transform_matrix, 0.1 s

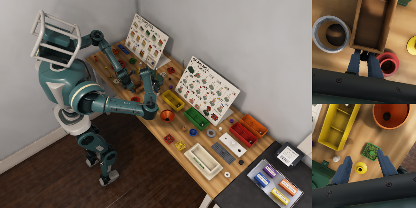R 482 -235 142, 19 -24 -95, -78 -62 0, 54. L 425 -26 48, 28 1 -96, 2 -100 0, 16. Base. Camera -162 -1021 1371, 39 47 -79, 77 -64 0
right matrix: 0.592 -0.784 0.189 0.482 -0.747 -0.621 -0.236 -0.235 0.302 -0.001 -0.953 0.142; gripper: 0.054
left matrix: 0.960 0.019 0.278 0.425 0.017 -1.000 0.008 -0.026 0.279 -0.003 -0.960 0.048; gripper: 0.016
base: 0.000 0.000 0.000

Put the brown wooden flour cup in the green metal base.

right matrix: 0.592 -0.784 0.188 0.482 -0.747 -0.621 -0.235 -0.235 0.301 -0.001 -0.953 0.142
left matrix: 0.964 0.075 0.254 0.432 0.072 -0.997 0.022 -0.031 0.255 -0.003 -0.967 0.034; gripper: 0.000
